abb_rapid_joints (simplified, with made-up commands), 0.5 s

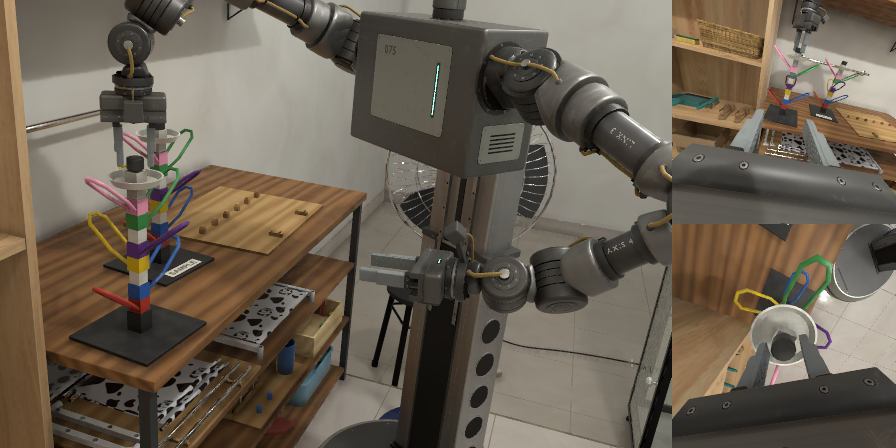R joints 116 11 -128 76 -65 33 85, 619 -176 360, 0 0 -100, -93 36 0, 42. L joints 40 77 -103 129 32 13 -137, 379 235 267, 57 -82 -8, -82 -57 0, 54. Torso joints 826. Base. Camera 1026 981 703, -57 -75 -35, -81 58 8
T_ROB_R: MoveAbsJ [116.3,11.1,-127.9,75.7,-64.5,32.8,84.7], v10, fine, tool0;
T_ROB_R: g_MoveTo 41.7;
T_ROB_L: MoveAbsJ [39.6,76.6,-103.1,128.6,32.1,13.4,-136.7], v10, fine, tool0;
T_ROB_L: g_MoveTo 53.9;
Set_torso [825.9];
Set_base [0.0,0.0,0.0];

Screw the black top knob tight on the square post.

T_ROB_R: MoveAbsJ [116.2,11.1,-128.0,75.4,-64.6,33.0,23.0], v10, fine, tool0;
T_ROB_L: MoveAbsJ [39.6,76.5,-103.2,128.4,32.2,13.5,-136.7], v10, fine, tool0;
Set_torso [827.3];
Set_base [0.3,-0.1,0.0];
